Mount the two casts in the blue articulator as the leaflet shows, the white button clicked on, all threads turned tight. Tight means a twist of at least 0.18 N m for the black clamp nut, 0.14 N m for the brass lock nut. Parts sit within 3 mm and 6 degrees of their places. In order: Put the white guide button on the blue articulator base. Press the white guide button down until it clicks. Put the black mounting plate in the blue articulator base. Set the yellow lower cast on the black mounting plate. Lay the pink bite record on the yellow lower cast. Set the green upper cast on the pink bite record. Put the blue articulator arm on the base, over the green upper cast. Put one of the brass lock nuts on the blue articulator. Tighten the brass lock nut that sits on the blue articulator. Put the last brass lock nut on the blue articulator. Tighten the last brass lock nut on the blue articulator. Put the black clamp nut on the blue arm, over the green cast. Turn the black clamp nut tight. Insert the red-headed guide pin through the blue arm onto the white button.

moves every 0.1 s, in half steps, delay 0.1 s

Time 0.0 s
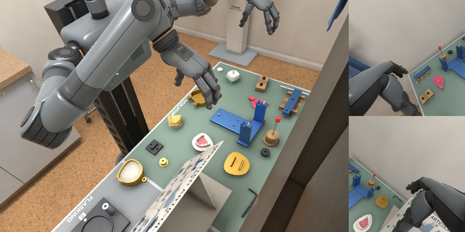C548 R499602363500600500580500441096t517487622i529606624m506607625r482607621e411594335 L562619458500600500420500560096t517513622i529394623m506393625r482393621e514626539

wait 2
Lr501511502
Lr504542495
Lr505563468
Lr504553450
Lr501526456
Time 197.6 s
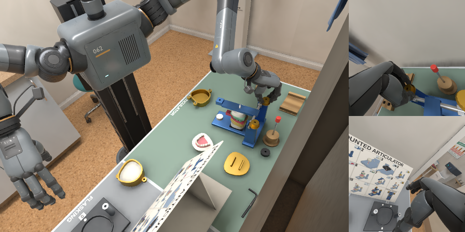C548 R410613313500600500549500413096t517487622i529606623m506607625r482607621e326563386 L562658400504600506401505486015t518470623i525438624m506438624r486457556e531570475

R498500500 L500496500500498500500t500483494i499508497m500508496
L502496500498496500500t500494499i500503499m500503499
L502496500498492500500t500501500i500499500m500499500
L500496500500486500500t500501500
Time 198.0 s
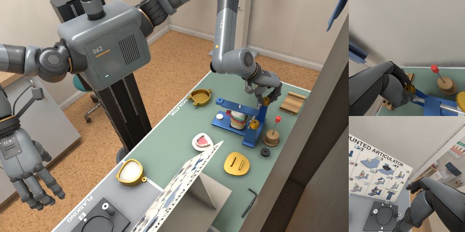C548 R410613313500600500549500413096t517487622i529606623m506607625r482607621e326563386 L562658400504600506402505483017t518471623i525437624m506438624r486457556e531570475

L500498498500476500500t500501500i500498500m500498500
L500500500500468500500t500501500i500498500m500498500
L500500500500468500500t500505500i501494500m500493500r500501502
L500500500502474500500t500506499i501494500r500502505
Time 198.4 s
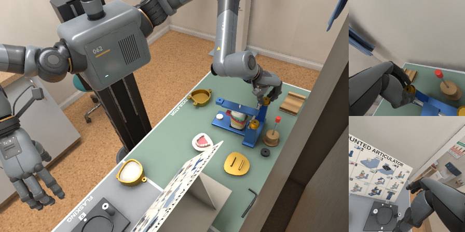C548 R410613313500600500549500413096t517487622i529606623m506607625r482607621e326563386 L562657400503600506407505465022t518474624i525435624m506435625r486457556e531570471

L502502502502484500500t499504500r500503506
Lt499501500r500502507
R502500502 Lr500501505
Lr500500504
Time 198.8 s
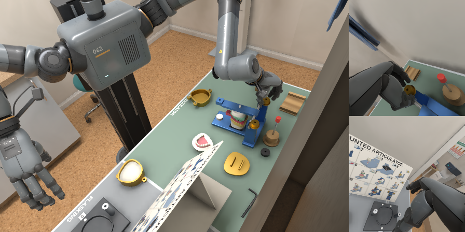C548 R410613313500600500549500413096t517487622i529606623m506607625r482607621e326563386 L562658400502600507411505455032t517478623i526429624m506429625r487460563e531571468

Lt500497500i500502500m500504499
Lt500491500i499507500m500506499
L498498500500502500500t500490500i499509500m500505500r500500501
R500498500 Lt500496500i500504500m500504500
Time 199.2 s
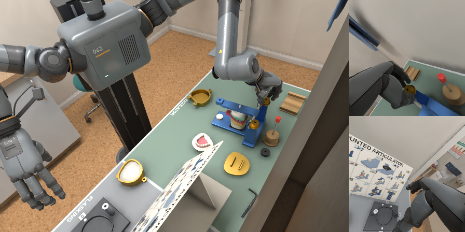C548 R410613313500600500549500413096t517487622i529606623m506607625r482607621e326563386 L562658400502600507410505456024t517474624i525433624m506433624r487460566e531571468

L500500502500502500500t500503500i500504500m500504500
L502500502500508500500t501492498i500504499m500503499
L500500502500514500500t503473491i499513496m500510496r500500497
L500500500500526500500t505457480i498519492m500516491
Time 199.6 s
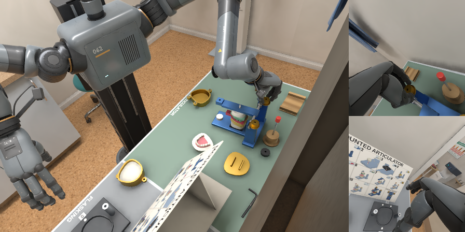C548 R410613313500600500549500413096t517487622i529606623m506607625r482607621e326563386 L562657400502600507408505460019t517473624i525437625m506437624r487460567e531571469

L500500500500536500500t506456477i498521491m500518491r500500497
L500500502500526500500t505459479i498521491r500500497
Lt504462482i498520492m500517492r500500497
Lt503465484i498519493m500515493r500500497
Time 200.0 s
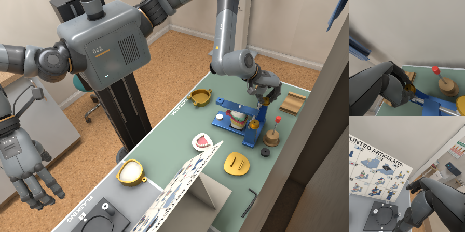C548 R410613313500600500549500413096t517487622i529606623m506607625r482607621e326563386 L562658400504600506403505478015t518469623i525437624m506438624r487460563e531571474

Lt502469487i499517494m500513494r500500497
L502500502500502500500t501474490i499514496m500510496
L502500502500514500500t501477492i499512496m500509497r500499497
L502500502500524500500t500479493m500508497
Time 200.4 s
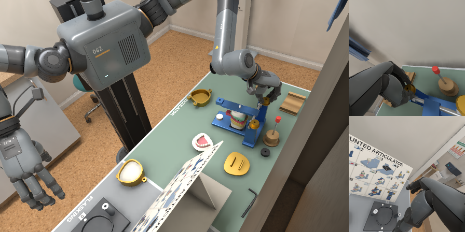C548 R410613313500600500549500413096t517487622i529606623m506607625r482607621e326563386 L562658400504600506402505480015t518469623i525437625m506437624r487460559e531571474

L502500500500518500500t500481494i499511496m500507497
L502500500500508500500t499482494i499510497r500499499
R498500500 Lt499481494
Lt499478492i499512496m500508497r500499499
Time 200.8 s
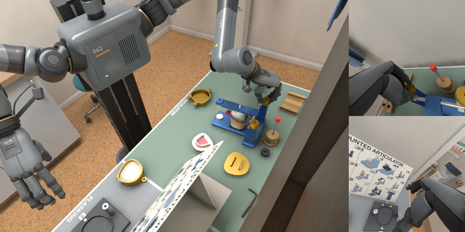C548 R410613313500600500549500413096t517487622i529606623m506607625r482607621e326563386 L562658400504600506401505490016t518470623i525437625m506438624r487458557e532571478

R500500500 Lt499476491i499513495m500509496r500499499
L502500500500504500500t499475491
L502500500500514500500
L502500500500524500500t500474490i499514496m500510496e506514531
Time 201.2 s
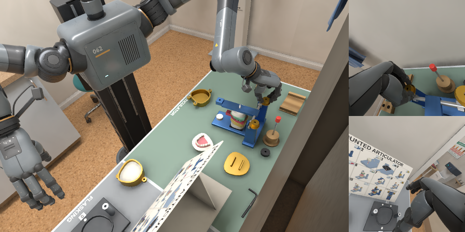C548 R410613313500600500549500413096t517487622i529606623m506607625r482607621e326563386 L562658400504600506400505493015t518470623i525437624m506438624r486457556e532571478

L502500500500518500500t500473490
hold
Lt499474490m500509496
L502500498500502500500t498476491i499512495m500508496
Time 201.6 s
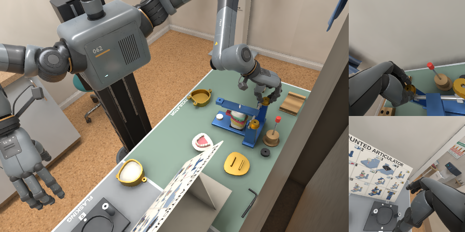C548 R410613313500600500549500413096t517487622i529606623m506607625r482607621e326563386 L562658400505600505400505502015t518470623i525437625m506438624r486457556e533573482

L502500500500504500500t498479493i499511496m500507497
L502500500500516500500t498480493
L502500500500524500500t498479493
L500500500500518500500
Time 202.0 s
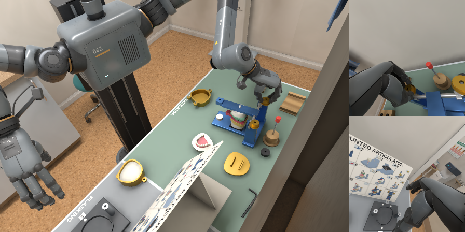C548 R410613313500600500549500413096t517487622i529606623m506607625r482607621e326563386 L562658400505600505401505509015t518470623i525437624m506438624r486457556e533573483

Lt498478492
L502500498500504500500
Li499512496
L502500498500506500500t497477492m500508497
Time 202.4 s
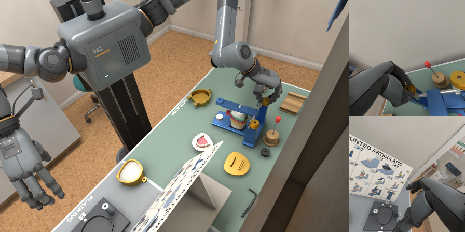C548 R410613313500600500549500413096t517487622i529606623m506607625r482607621e326563386 L562658401505600505401505514015t518470623i525437625m506438624r486457556e533573486

L502500498500528500500i499513496
L502500498500548500500
L500500500500538500500
hold
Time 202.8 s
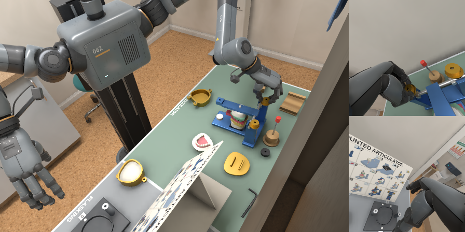C548 R410613313500600500549500413096t517487622i529606623m506607625r482607621e326563386 L562658401506600504406505535015t518470623i525437625m506439624r486457556e532574491

Lt497479493m500507497
hold
Lt497485495i499509497m500504498
Lt499495498i500503499m500502499
L501500496498498500500t500501500i500499500m500499500
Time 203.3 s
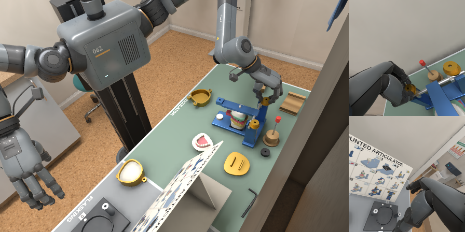C548 R410613313500600500549500413096t517487622i529606623m506607625r482607621e326563386 L562658401506600504407505537016t518470623i525436625m506439624r486457556e532575493

L501498496500494500500t500501500i500499500
L499498496500488500500t499501500i500498500m500497500
L499500496500478500500t499501500i500497500m500497500
L500500498500470500500t500504500i501494500m500494500r500501502e500488468
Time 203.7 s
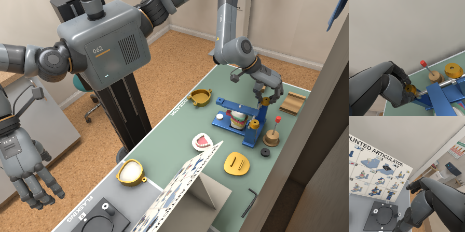C548 R410613313500600500549500413096t517487622i529606623m506607625r482607621e326563386 L562657400506600504405505532020t518473624i525435625m506437624r486457556e532575491

L500500500500468500500t500506500m500492500r500501505
R502500500 L500498500500472500500t499505500m500494500r500501505
L500500502500484500500t499502500r500501505
Lm500500501r500501505
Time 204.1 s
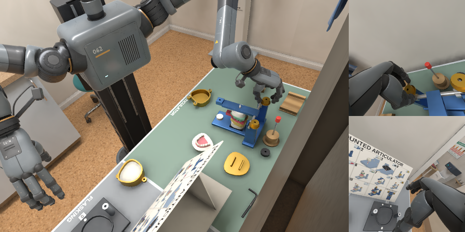C548 R410613313500600500549500413096t517487622i529606623m506607625r482607621e326563386 L562657400505600505401505510032t518478624i526429625m506429624r487458560e533573484

Lr500501505
Lm500501500
Lt500496500i500504500m500503500
Lt500494500i499506500m500506500
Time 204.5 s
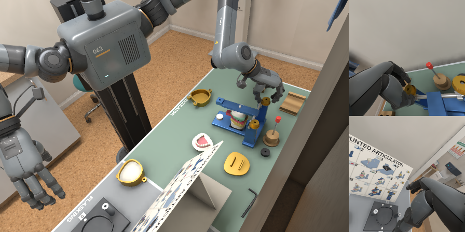C548 R410613313500600500549500413096t517487622i529606623m506607625r482607621e326564386 L562657400505600505400505508032t517478624i526429625m506429625r487459566e533573484

Li499506500
L500502500500502500500t500495500i499506500m500506500
L500502500500504500500t500500499i500502500m500501500
L500500500500508500500t501487496i499507497m500506497r500500499
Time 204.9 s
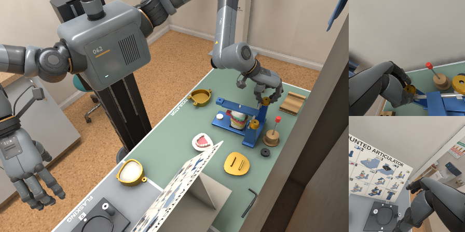C548 R410613313500600500549500413096t517487622i529606623m506607625r482607621e326564386 L562657400505600505401505509021t517473624i525435625m506435625r487459566e533573484

R498500500 L500500500500514502500t503471488i499515494m500513493r500500497
L500500500500526500500t506458479i498522491m500520490
L498498500500536500500t506458478i498521491r500500497
L500498500500526500500i498522491m500519490r500500497
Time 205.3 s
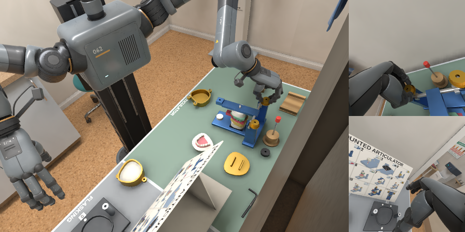C548 R410613313500600500549500413096t517487622i529606623m506607625r482607621e326563386 L562658400505600504402504521015t517470622i525438624m506438623r487459564e533574488

Lt504460479
Lt502463481i498521491m500518491r500500497
Lt501466484i498519492m500516492
L502498498500504500500t500471488i499517494m500513494r500499497
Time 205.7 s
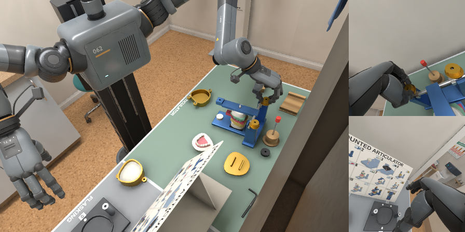C548 R410613313500600500549500413096t517487622i529606623m506607625r482607621e326563386 L562658401506600504405504532014t519469622i525437624m506438623r487459561e532574491

L500498498500514500500t499473489i499516494m500512494
L500500498500524500500t499475490i499515495m500511495r500499498
L500500498498520500500t498476491i499514495r500499498
Lt497476491m500510496
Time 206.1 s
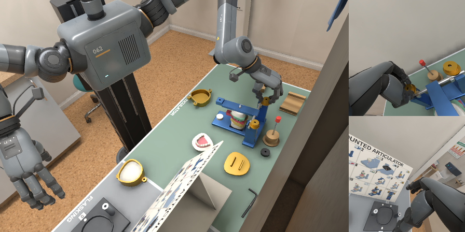C548 R410613313500600500549500413096t517487622i529606623m506607625r482607621e326563386 L562658401506600504408504540015t521469622i525437624m506439623r487458558e532575493

Lt496476491i499515495r500499499
Lt496475490
L499500496500504500500t496474490i499516494m500510495
L499500496500516500500
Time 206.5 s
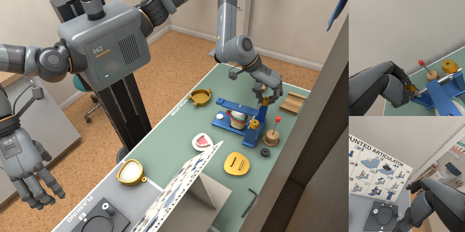C548 R410613313500600500549500413096t517487622i529606623m506607625r482607621e326563386 L562658401506600503410505543015t521469623i525437624m506439624r486457556e532575495

L499500496500526500500
L498500498500520500500t495474489m500511495
Lt495473489
Lt495473489m500513494
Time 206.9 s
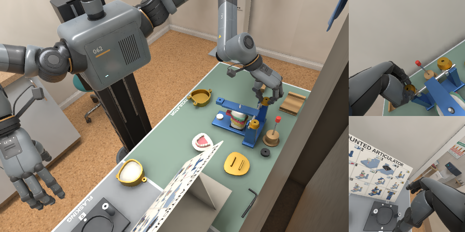C548 R410613313500600500549500413096t517487622i529606623m506607625r482607621e326563386 L562658400507600502416505554014t520469623i525438624m506438624r486457556e532576497

R502500500
L502500502
hold
Lt496479492i499511496m500510495
L502498502t498493498i500504499m500504499
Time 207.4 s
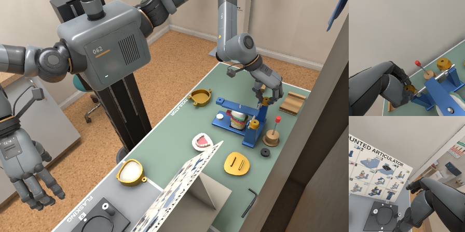C548 R410613313500600500549500413096t517487622i529606623m506607625r482607621e326564386 L561658400506600502416505554015t519469623i525438624m506437624r486457556e532576497

Lt500501500i500499500m500499500
Lt500501500i500499500m500499500
L500498502t499501500i500498500m500498500
Lt499502500i500498500m500498500
Lt499505500i501494500m500494500r500501502
Lt498509500i501491500m500492500r500501505
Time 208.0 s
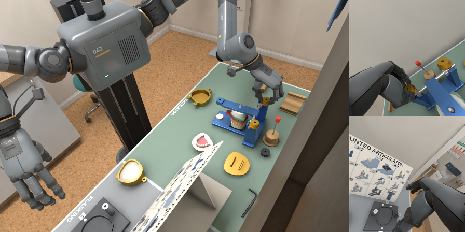C548 R410613313500600500549500413096t517487622i529606623m506607625r482607621e326564386 L562657400507600502416505554020t520472623i525435624m506435624r486457556e532576498

Lt497508500i501493500r500503506
R498500500 L500500498t498504500r500502506
L500494498t499503500i500497500m500497500r500501505
L498474500t500506500i501494500m500494500r500500504
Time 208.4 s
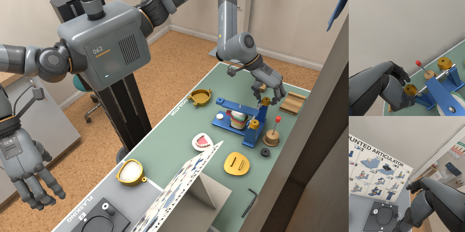C548 R410613313500600500549500413096t517487622i529606623m506607625r482607621e326563386 L562657400507600502416505554036t517480623i526427624m506427624r487460562e531576498

L498454498500496500500
L496446488500488502500
L496452474500478502500
R500500498 L495464450500466500500
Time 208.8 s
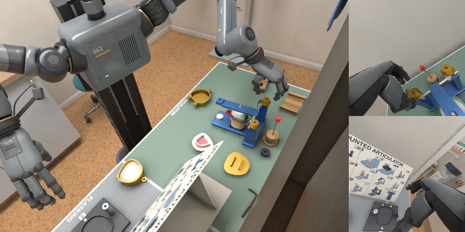C548 R410613313500600500549500413096t517487622i529606623m506607625r482607621e326563386 L561649399506600502414504550047t517485623i526421624m506421624r487460566e531574498

L493476434498458500500
L490486427498452500500e497478389
L490494429498450500500e490484382
L490498429498448500500e484496383
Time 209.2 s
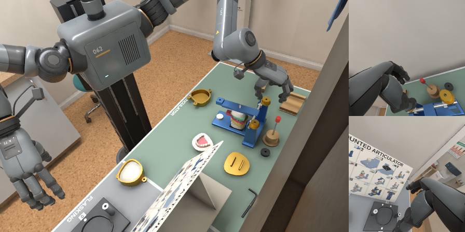C548 R410613313500600500549500413096t517487622i529606623m506607625r482607621e326564386 L560643387504600503402504522048t517486623i526421624m506421624r487460566e531569479

L491504431498448500500e478510384
L491510431498450498500e471520389
R502500500 L491518435498454498500e468532395
L490530445498462500500e468538414
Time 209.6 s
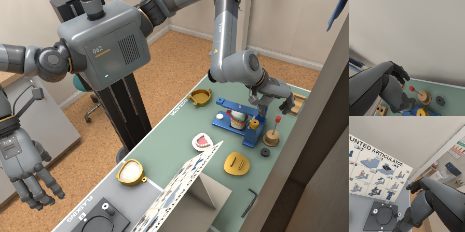C548 R410613313500600500549500413096t517487622i529606623m506607625r482607621e326563386 L558644371503600503402504482048t517486623i526421624m506421624r487460566e526571453

L495546462498470500500e475542435
L500568482498484498500e488544459
L501590496498494498500e499548476
L502600502e501552480
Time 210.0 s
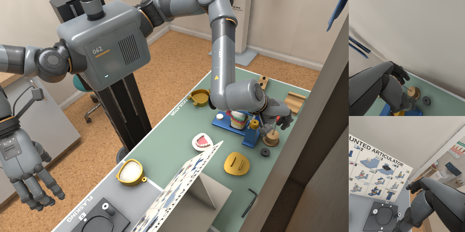C548 R410613312500600500549500413096t517487622i529606623m506607625r482607621e326563386 L557654362503600502408504460048t517486623i526421624m506421624r487460566e521580438

L502596502e500550482
L500576500e498540486
R498500500 L498550500
L498522500
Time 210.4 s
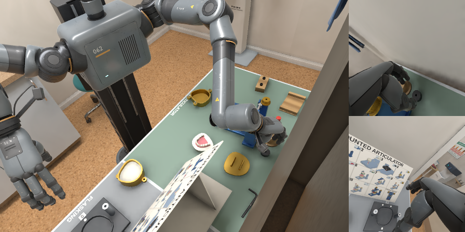C548 R410613312500600500549500413096t517487622i529606623m506607625r482607621e326563386 L557674362503600502409504459048t517486623i526421624m506421624r487460566e521591434

L500506502
hold
L500500500
hold
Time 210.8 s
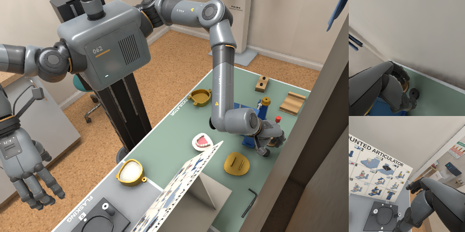C548 R410613313500600500549500413096t517487622i529606623m506607625r482607621e326563386 L557678362503600502409504460048t517486623i526421624m506421624r487460566e520593434

hold
L501516504
L501534506
R500500500 L501542504
L502542502
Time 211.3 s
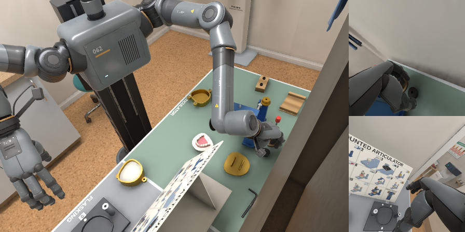C548 R410613313500600500549500413096t517487622i529606623m506607625r482607621e326563386 L557681363503600502409504460048t517486623i526421624m506421624r487460566e521595434

L502532502
L498522502
hold
L500504500
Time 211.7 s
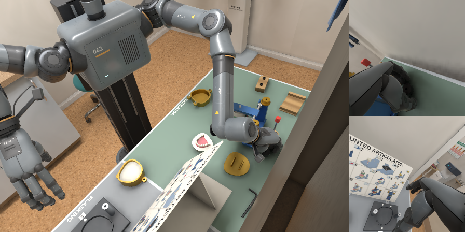C548 R410613313500600500549500413096t517487622i529606623m506607625r482607621e326563386 L557688363503600502409504460048t517486623i526421624m506421624r487460566e520599433

Lt499500501
hold
Lt500497501i500503500m500503500
L500498502t500492500i499508500m500508500
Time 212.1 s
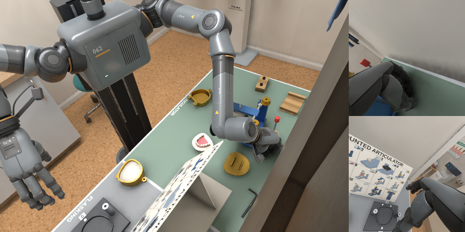C548 R410613313500600500549500413096t517487622i529606623m506607625r482607621e326563386 L557688363503600501409503460047t517485624i526421624m506421624r487460566e520600433

L500492502t500488500i499511500m500512500
Lt500488500i499511500m500512500
Lt500496500i500504500m500504500
Lt500497499m500501499
